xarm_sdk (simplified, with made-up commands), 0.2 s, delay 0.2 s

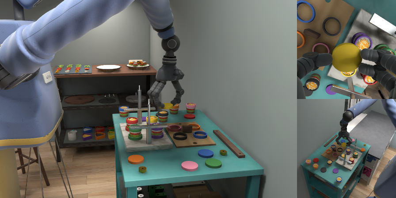R 645 -63 151, -6 -3 -100, -87 -49 7, 48, tips 0 -37 162, 15 34 161, -15 34 161. Base. Camera 454 -1282 530, 9 96 -27, 100 -9 0
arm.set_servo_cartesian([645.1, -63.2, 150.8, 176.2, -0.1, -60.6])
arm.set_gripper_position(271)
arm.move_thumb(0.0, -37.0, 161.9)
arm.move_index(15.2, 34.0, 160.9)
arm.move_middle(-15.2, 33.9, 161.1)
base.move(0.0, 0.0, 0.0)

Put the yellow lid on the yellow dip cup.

arm.set_servo_cartesian([596.4, -6.4, 127.3, 175.9, 0.4, -47.5])
arm.set_gripper_position(185)
arm.move_thumb(0.0, -24.6, 158.4)
arm.move_index(15.2, 21.9, 156.4)
arm.move_middle(-15.2, 21.8, 156.6)
